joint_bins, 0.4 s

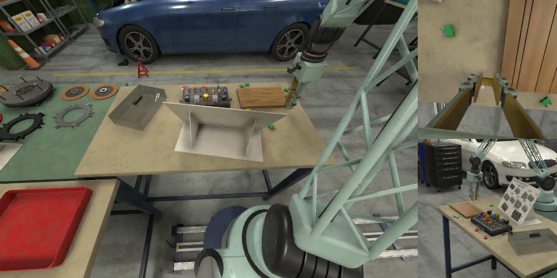R joints 22 27 115 -7 37 78, 641 -266 68, -1 -7 -100, 100 -7 0, 28. Torso joints 24. Camera 52 207 583, 58 -3 -82, -4 -100 0

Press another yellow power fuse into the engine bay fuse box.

118 127 113 176 157 100 34 128
